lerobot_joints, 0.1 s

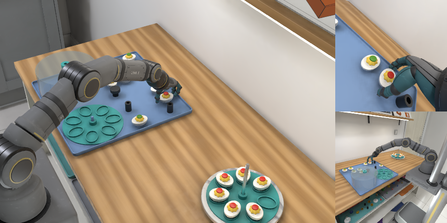R joints -23 64 2 57 -6 21 24, 647 280 25, -3 20 -98, 99 12 0, 62, tips 13 2 105, 20 77 106, 6 77 106. Torso joints 587. Base. Camera 11 -833 1021, 38 67 -64, 87 -50 0
{"j1.pos": -22.6, "j2.pos": 63.6, "j3.pos": 2.2, "j4.pos": 56.7, "j5.pos": -5.8, "j6.pos": 21.4, "j7.pos": 24.4, "grip.pos": 77, "thumb_x.pos": 12.9, "thumb_y.pos": 2.3, "thumb_z.pos": 104.5, "index_x.pos": 20.3, "index_y.pos": 76.6, "index_z.pos": 105.7, "middle_x.pos": 5.9, "middle_y.pos": 76.8, "middle_z.pos": 105.6, "t1.pos": 587.4, "forward.pos": 0.0, "left.pos": 0.0, "turn_left.pos": 0.0}

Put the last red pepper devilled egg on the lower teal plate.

{"j1.pos": -22.6, "j2.pos": 63.6, "j3.pos": 2.1, "j4.pos": 56.8, "j5.pos": -5.8, "j6.pos": 21.2, "j7.pos": 24.5, "grip.pos": 68, "thumb_x.pos": 12.9, "thumb_y.pos": 7.3, "thumb_z.pos": 104.5, "index_x.pos": 20.3, "index_y.pos": 72.6, "index_z.pos": 105.7, "middle_x.pos": 5.9, "middle_y.pos": 71.8, "middle_z.pos": 105.6, "t1.pos": 587.4, "forward.pos": 0.0, "left.pos": -0.1, "turn_left.pos": 0.0}
